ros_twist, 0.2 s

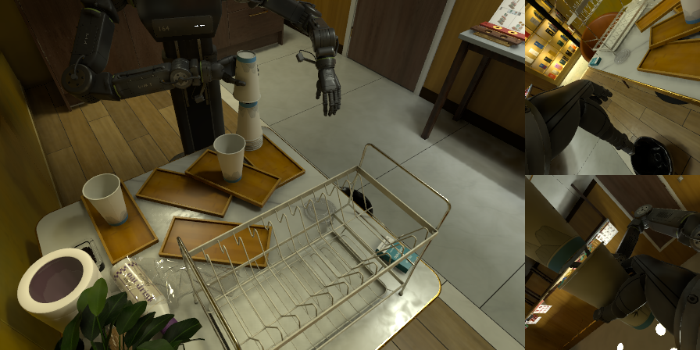R 382 176 1009, 65 76 0, -76 65 0, 60, tips 13 0 104, 18 72 105, 3 73 105, -10 71 102, -23 73 92. L 383 420 882, 0 0 -100, -100 0 0, 81, tips 13 10 103, 18 -89 104, 3 -89 105, -11 -90 102, -24 -88 86. Base. Camera 1270 38 1509, -69 14 -71, 20 98 0

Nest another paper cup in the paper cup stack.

right_twist: {linear: {x: -0.001, y: -0.004, z: -0.064}, angular: {x: 0.00, y: 0.00, z: 0.00}}
right_gripper: {position: 0.058}
right_thumb: {thumb_x: 0.002, thumb_y: -0.005, thumb_z: -0.002}
right_index: {index_x: 0.000, index_y: 0.000, index_z: 0.000}
right_middle: {middle_x: 0.000, middle_y: 0.000, middle_z: 0.000}
right_ring: {ring_x: 0.000, ring_y: 0.000, ring_z: 0.000}
right_little: {little_x: 0.000, little_y: 0.000, little_z: 0.000}
left_twist: {linear: {x: 0.000, y: 0.000, z: 0.000}, angular: {x: 0.00, y: 0.00, z: 0.00}}
left_gripper: {position: 0.081}
left_thumb: {thumb_x: 0.000, thumb_y: 0.000, thumb_z: 0.000}
left_index: {index_x: 0.000, index_y: 0.000, index_z: 0.000}
left_middle: {middle_x: 0.000, middle_y: 0.000, middle_z: 0.000}
left_ring: {ring_x: 0.000, ring_y: 0.000, ring_z: 0.000}
left_little: {little_x: 0.000, little_y: 0.000, little_z: 0.000}
cmd_vel: {linear: {x: 0.000, y: 0.000}, angular: {z: 0.00}}
